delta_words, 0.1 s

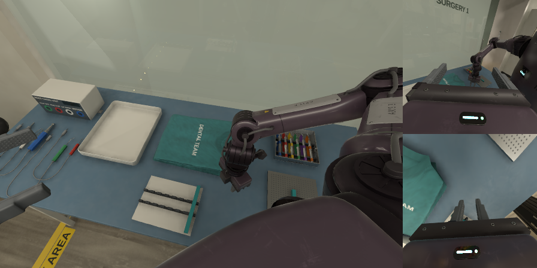R 105 653 290, 0 100 0, 47 0 -88, 27. L -240 239 140, 80 7 60, 60 -7 -79, 110. Base. Camera 1609, 0 78 62, 100 0 0

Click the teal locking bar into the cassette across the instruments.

R left 56 up 2 near 22 ccw 19 L left 1 tipaway 0
